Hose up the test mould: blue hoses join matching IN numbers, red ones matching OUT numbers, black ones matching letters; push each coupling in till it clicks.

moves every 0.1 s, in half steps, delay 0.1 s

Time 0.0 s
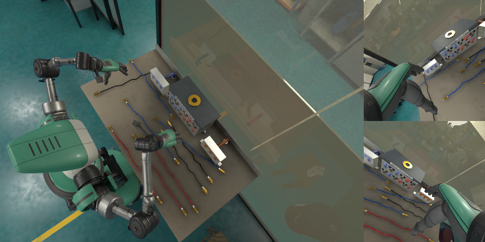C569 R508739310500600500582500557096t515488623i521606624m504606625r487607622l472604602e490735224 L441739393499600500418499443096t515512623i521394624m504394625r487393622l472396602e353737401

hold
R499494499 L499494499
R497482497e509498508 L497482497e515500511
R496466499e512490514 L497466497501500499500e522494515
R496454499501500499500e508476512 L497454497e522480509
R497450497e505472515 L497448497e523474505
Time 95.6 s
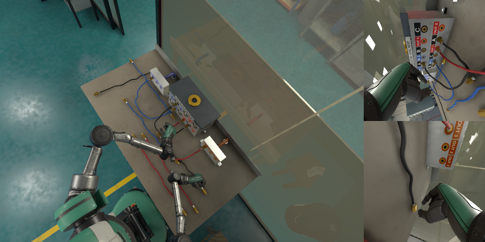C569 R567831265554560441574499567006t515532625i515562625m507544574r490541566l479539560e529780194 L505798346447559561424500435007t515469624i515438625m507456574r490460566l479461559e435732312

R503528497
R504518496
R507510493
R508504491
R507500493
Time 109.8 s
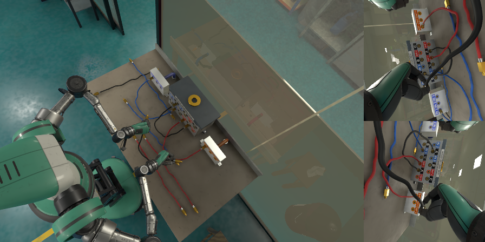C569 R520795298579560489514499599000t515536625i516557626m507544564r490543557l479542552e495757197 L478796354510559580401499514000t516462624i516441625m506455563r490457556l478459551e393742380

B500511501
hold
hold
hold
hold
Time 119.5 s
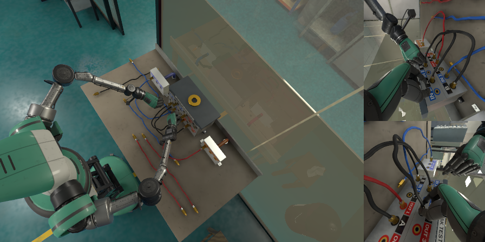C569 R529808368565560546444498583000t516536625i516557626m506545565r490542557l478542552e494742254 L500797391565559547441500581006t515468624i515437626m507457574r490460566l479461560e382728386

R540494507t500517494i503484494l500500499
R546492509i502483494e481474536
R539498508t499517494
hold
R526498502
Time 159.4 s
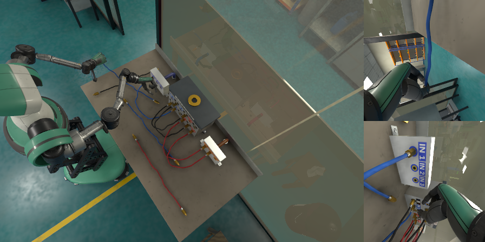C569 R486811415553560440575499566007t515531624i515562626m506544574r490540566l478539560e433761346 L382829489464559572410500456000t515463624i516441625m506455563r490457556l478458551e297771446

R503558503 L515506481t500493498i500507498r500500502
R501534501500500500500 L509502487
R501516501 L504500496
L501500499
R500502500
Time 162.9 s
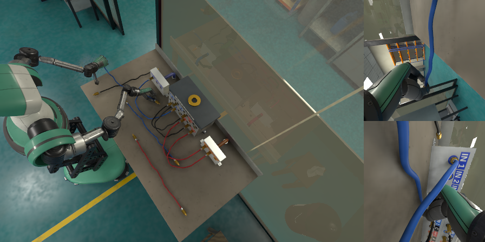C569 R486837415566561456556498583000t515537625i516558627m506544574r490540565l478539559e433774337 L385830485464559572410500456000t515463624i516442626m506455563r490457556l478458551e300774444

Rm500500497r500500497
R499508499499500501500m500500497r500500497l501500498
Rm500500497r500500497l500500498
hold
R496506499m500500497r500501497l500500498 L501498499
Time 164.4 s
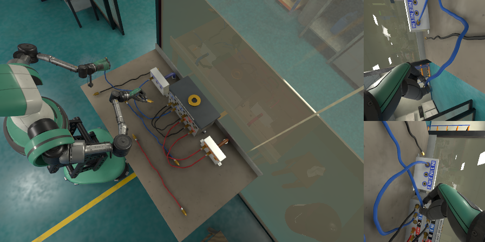C569 R472812400577561480527498596000t514537625i516558627m506545563r490542557l478542551e452765310 L402808464493559580400500491000t515463624i516442626m506455563r490457556l478458551e300770447

R471466452497470500500t503518494 L552476434500536500500t502484495i503516494
R477468457497468500500 L554478435499536501500
R484472461500468500500m500500499 L552482437499536501500
R488478465500468500500 L552484437500536500500
R494482471499468501500e498466431 L554488438500536500500
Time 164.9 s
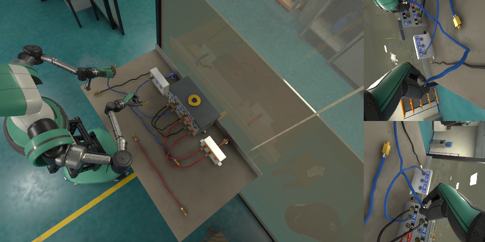C569 R465803390580560501500498600000t514537625i516557627m506545563r490543556l478542551e456758288 L416803447517559579402499521000t515462625i517442626m506455563r490457556l478458551e306773447

R502484474499468501500e495462434 L555490439500536500500
R508488480499468501500 L555492439499536499500
R512494484499468501500 L555494439499536499500e538502502
R519496488500468500500 L558496442500536500500
R524500489500468500500 L561500445500536500500
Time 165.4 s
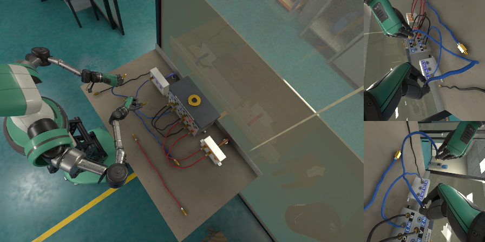C569 R466800385575561526468499595000t514537625i516557627m506545562r490543556l478542551e454750270 L433800428544559568417499555000t515462625i517442626m506455563r490457556l478458551e316775447

R529502494499468501500 L564506447497536500500
R534504501499468501500 L571510454499536499500
R545510513501474501500 L578522476500530500500
R554518524501480501500 L581536500500522500500
R557522536500488500500 L578548527500514500500
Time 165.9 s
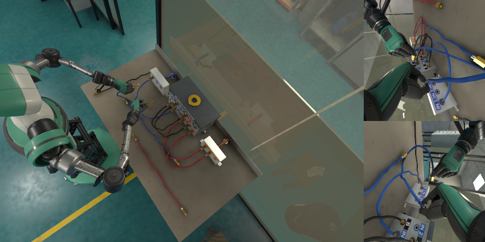C569 R475801386565561546444499583000t514537625i516557627m506545562r490543556l478542551e453743265 L453804416562559551437499578000t515462625i517442626m506455563r490457556l478458551e331776446

R559524542 L572556546
R557528544 L565558554
R556526543 L563556552
R546520536 L554546544
R535514527 L541536535
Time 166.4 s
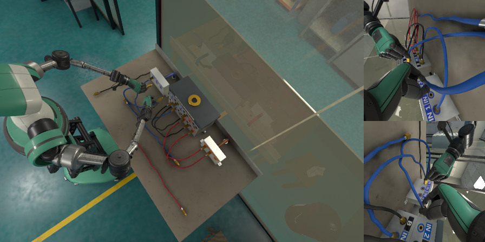C569 R491809397564561548441499581000t514537625i516557627m506545562r490543556l478542551e458738282 L473818427565559548441499581000t515462625i517442626m506455563r490457556l478458551e346775443

R521508516 L522522523
R507504507 L509510511
hold
hold
R501500499
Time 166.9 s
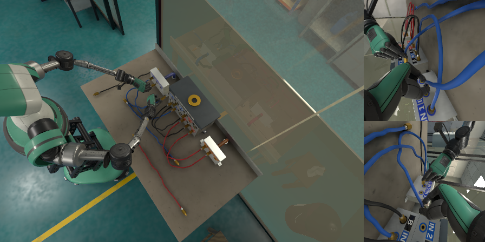C569 R495811400564561548441499581000t514537625i516557627m506545562r490543556l478542551e459737290 L477822431565559548441499580000t515462625i517442626m506455563r490457556l478458551e352773441

hold
hold
hold
L499496499504502493500
L498494496508504488500
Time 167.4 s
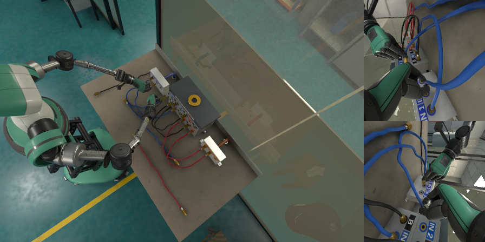C569 R495811400564561548441499581000t514537625i516557627m506545562r490543556l478542551e459737290 L477822431565559548441499581000t515462625i517442626m506455563r490457556l478458551e352773441

L501496499
L504496504503500497500
L505498507
L502500507
L502500507
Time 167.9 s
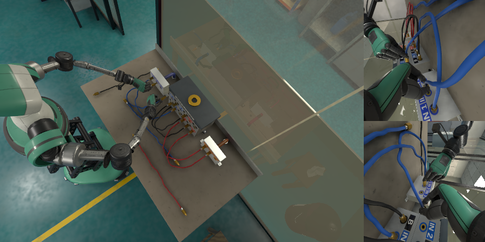C569 R495811400564561548441499581000t514537625i516557627m506545562r490543556l478542551e459737290 L478821432568554550442499581000t515462625i517442626m506455563r490457556l478458551e351774440

L502500507
L506502505
L509502505
L506500505
hold
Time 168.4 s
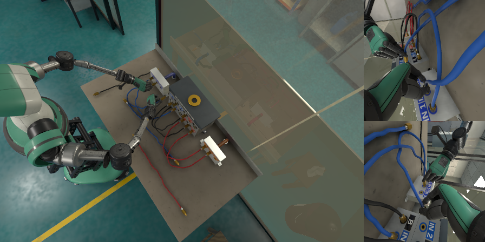C569 R495811400564561548441499581000t514537625i516557627m506545562r490543556l478542551e459738290 L479822433568554549442499581000t516462625i517442626m506455563r490457556l478458551e353773440

hold
hold
L512500511
L519500517
L524498524
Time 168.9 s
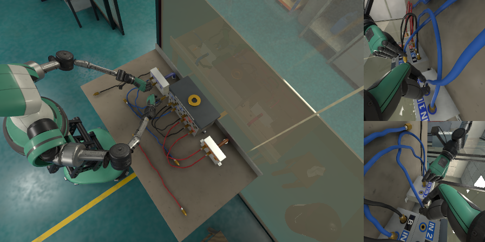C569 R495811400564561548441499581000t514537625i516557627m506545562r490543556l478542551e459738290 L479823433568554549442499582000t517462625i517442626m506455563r490457556l478458551e353773440

L526494534
L529492540
R504504504 L523498534
L517496535
L517496532
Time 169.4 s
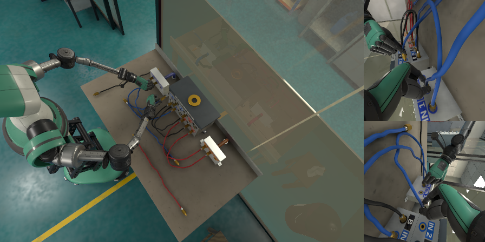C569 R495810399564560548441499581000t514537625i516557627m506545562r490543556l478542551e459738290 L482822435569555548443499582000t518462625i517442625m506455563r490457556l478458551e358767441

L511500521
L503500508
L497502497
L492502490
L492500490
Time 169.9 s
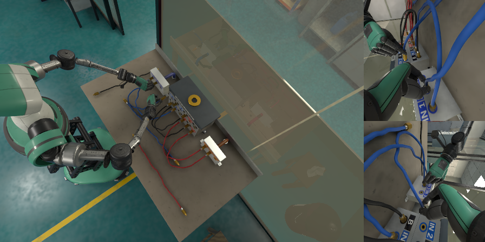C569 R496811400564561547441499581000t514537625i516557627m506545562r490543556l478542551e459738290 L482823435568554549442499581000t517462625i517442626m506455563r490457556l478458551e356770440

Lt500486495i502514495
Lt500484494i502516494
hold
hold
L494498495t501489496i502511496m500500502r500501502l500501501
L491498495t500499498i500502498m500500505r500501504l500501503
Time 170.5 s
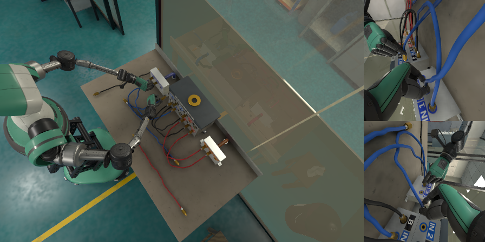C569 R496811400564561547441499581000t514537625i516557627m506545562r490543556l478542551e459738290 L481823435568553550442499581000t515463625i516442626m506455563r490457556l478458551e355772440

R499494499 L490490493t500505500i500496500m500502508r500504507l501503506
R499490499 L490476491t500506500i499496500m500501508r500502507l501502507
R497484500 L485450487t500505500i500496500r500501505
R497482500 L479430481t500502500i500498500r500499503
R500486500 L476420478m500500502r500500502
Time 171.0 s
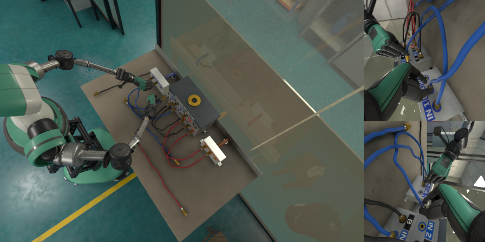C569 R495810400564561547441499581000t514537625i516557627m506545562r490543556l478542551e459736290 L480819434568553550442499581005t515468625i515439625m507457571r490460564l479461558e352772442

R504490496 L476420476499500501500
R512490484501502499500 L488426465496500504500i500501500
R521492473 L505438459493498505500
R530500473501502499500 L518464462493498505500
R532504480501502499500 L523492472495500506500
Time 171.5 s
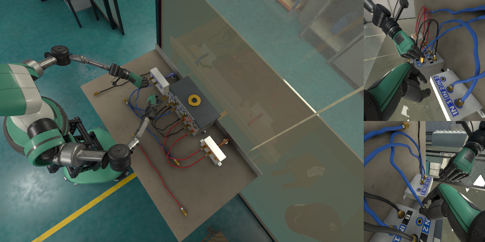C569 R498807397564560547442499581000t514537625i516557627m506545562r490543556l478542551e458733288 L475797425567556548441500581006t515469625i516438625m507457574r490460566l479461559e349768445

R521506492t502514496i502484495 L515504487
R510504501t502510497i502488496m500500501 L506506497
Rt502511497i502488496r500500501
Rm500500502l501500501
Rr500499501
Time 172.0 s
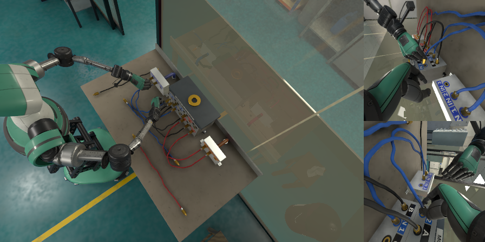C569 R502808395565559547442498582000t514537625i516557627m506545563r490543556l478542551e458733288 L478797422565559547441500581006t515469625i516438625m507457574r490460566l479461559e353767443

hold
hold
hold
R497504506497502506500
R497506506495502509500
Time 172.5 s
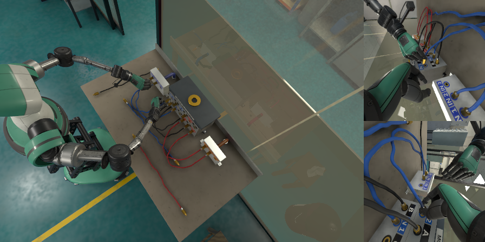C569 R502808395565559547442498582000t514537625i516558627m506545564r490542557l479542552e458733288 L478797421566559547441500581006t515469625i516438625m507457574r490460566l479461559e353767443

R502504507493500507500
R505504507496500504500
R506500508
R506500505
R507498501 L499498499
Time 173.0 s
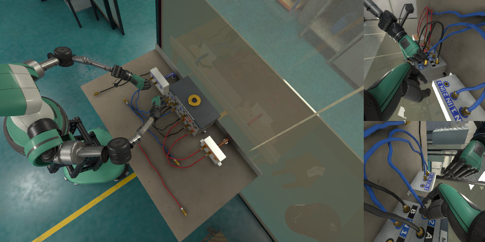C569 R503810397562565544443498582000t514537625i516558627m506545564r490542557l479542552e458729295 L478797422566559547441500581006t515469625i516438625m507457574r490460566l479461559e353767443

R508500500
R506500500
R504500501e501508501
R507498504e500504503
R509496505e500502508
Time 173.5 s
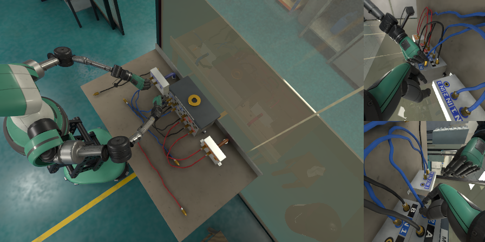C569 R505810397562565544443498582000t514537625i516558627m506545564r490542557l479542552e458729296 L478797421566559547441500581006t515469625i516438625m507457574r490460566l479461559e353767443

Re499498504
Rt501513496i501486495
Rt502514496i502484495r500501500
Rt502516495i503483494m500500499r500501499l500500499
Rt502517495i503482494
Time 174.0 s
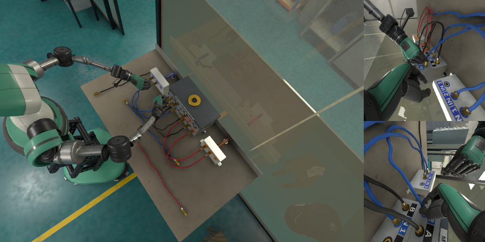C569 R505809397562565544443498582000t514537625i516557627m506545564r490542557l479542552e458729297 L478797421566559547441500581006t515469625i516438625m507457574r490460566l479461559e353767443

R504498504t502519494i503480493
R509496505t502520493m500500499
R517494510r500500499e499502516
R526494513e501508520
R530496511i502480492e500506521
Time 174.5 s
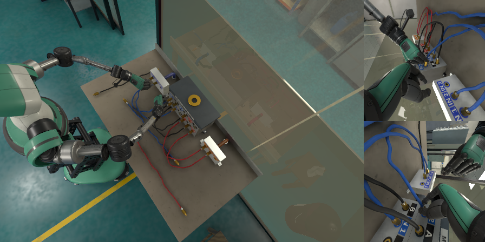C569 R506809398562565544443498582000t516537626i517556627m507545563r490543556l478542551e458730298 L478797421566559547441500581006t515469625i516438625m507457574r490460566l479461559e353767443

R536494511e498504520
R540492512e500508521
R539494514e499512516
R537494512
R529496510
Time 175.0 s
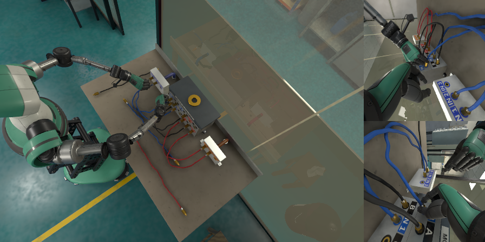C569 R509809398560566545442498581000t520539625i521558627m507545563r490543556l478542551e458731301 L477796421566559547441500581006t515469625i516438625m507457574r490460566l479461559e353767443

R515496508e502508489
R503496506e503510481
R492496503
R487496502
hold
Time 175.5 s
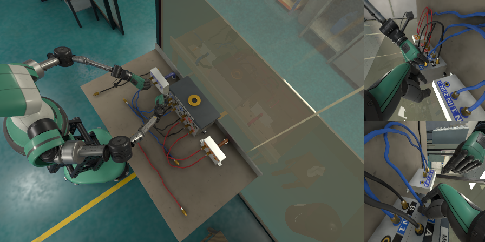C569 R508809399562565544443498582000t519539625i520558627m507545563r490543556l478542551e459732297 L478797421566559547441500581006t515469625i516438625m507457574r490460566l479461559e353767443

Rt498516494i499481493
Rt498517494i499479493
Rt499518493i500479492
hold
R510498501
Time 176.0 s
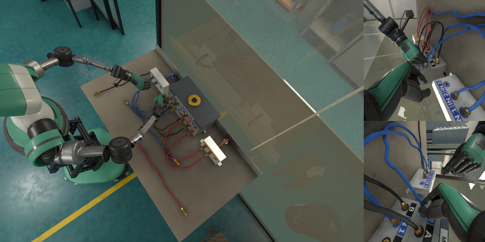C569 R506809399562565544443498582000t516538625i516557627m507545563r490543556l478542551e459732296 L478797421566559547441500581006t515469625i516438625m507457574r490460566l479461559e353767443

R527498506
R543496509
R552492512
R554490512
R554490512
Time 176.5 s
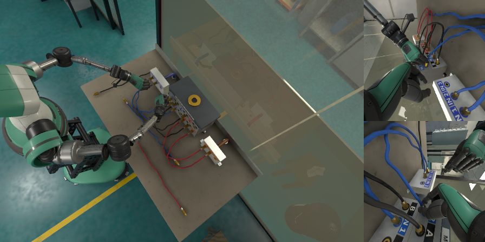C569 R508810399560566545441498581000t518538625i517558627m507545563r490543556l478542551e458733300 L477796421566559547441500581006t515469625i516438625m507457574r490460566l479461559e353767443

R546492512
R529492507
R512492505
R497496503
R492496500
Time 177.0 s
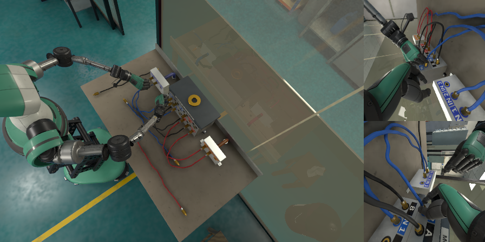C569 R508809399561566545442498581000t518539625i517558627m507545563r490543556l478542551e458732299 L478797421566559547441500581006t515469625i516438625m507457574r490460566l479461559e353767443

hold
R497496500
hold
hold
Rt499514496i502483495
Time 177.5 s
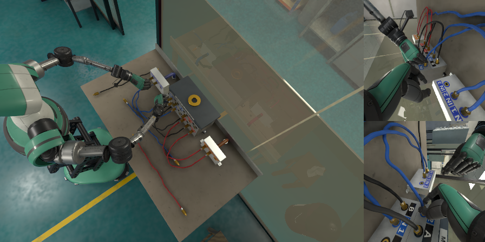C569 R507809399562565544443498582000t517538625i516558627m507545563r490543556l478542551e459732296 L478797422566559547441500581006t515469625i516438625m507457574r490460566l479461559e353767443

Rt499512497i502485496
Rt499508498i502489497m500500502r500500502l500500501
R499496501t499501498i501498498m500499506r500499504l501498503
R497488500t499496498i500504498m500499510r500498508l501498507
R493478496t498495499i499505498m500499509r500499505l500499504
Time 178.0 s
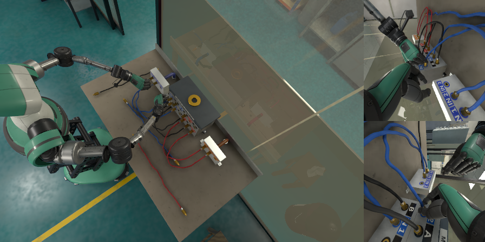C569 R506809399562565544443498582000t516536626i516557627m507544565r490542558l478541552e459732296 L478797421566559547441500581006t515469625i516438625m507457574r490460566l479461559e353767443

R479462478500504500500t499495499i499506499m500499504l500499502 L490498502500496500500
R464450462500508500500t499497500i499503500m500500502r500500502l500500502 L479498502500490500500
R461456454501514499500t500499500 L455496505500480500500
R465474452501520499500r500500502 L435494509500470500500
R471484455501522499500t500501500i500499500r500500502l500500501 L427494512500466500500
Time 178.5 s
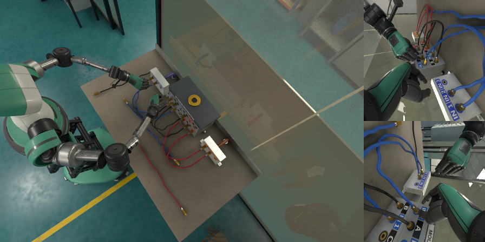C569 R500799392565564541448498586007t515531624i515563625m507543574r490541564l478539558e457725285 L473797422562559552435500576006t515469625i516438625m507457574r490460566l479461559e350770444

R477488457501524499500r500499501 L426492513500466500500
R477490457501524499500r500499501e488514448 L426492513500466500500
R477490457501524499500l501500501e488516454 L427494512500464500500
R478490459501524499500e488522457 L427494512501464501500
R480492460500524497500e485526460 L426492513501466501500
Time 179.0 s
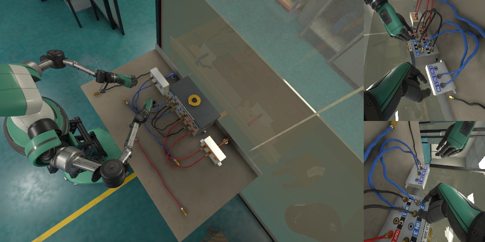C569 R493796380573563526468498595006t515532624i515562625m507543574r490540566l478539559e454730269 L452795427543560568415501552006t515469625i516438625m507457574r490460566l479461559e337777445

R480492460500524497500 L426494513501466501500
R481490458500524497500 L427494515501464501500
R480492460500524497500 L427496515501464501500
R481494461500524497500 L428496513500466500500
R484494470501520499500 L442496510500472500500e487498502
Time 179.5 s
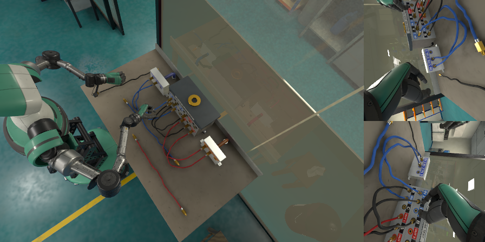C569 R488793368579561509490498600006t515532624i515562625m507543574r490540566l479539560e450735260 L432794431519559578403501523006t515469625i516438625m507457574r490460566l479461559e330779445

R488494478501514499500 L459496509500480503500e494496503
R494498489 L479498505500490503500
hold
hold
hold
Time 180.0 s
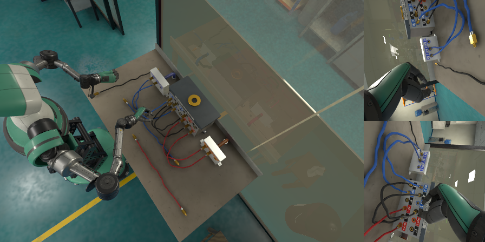C569 R485792362580560501501497600006t515532624i515562625m507543574r490540566l479539560e449736258 L422793433507559580400500508006t515469625i516438625m507457574r490460566l479461559e327779445

R500498500
B500501508
B500505522
B501509538
B501512552
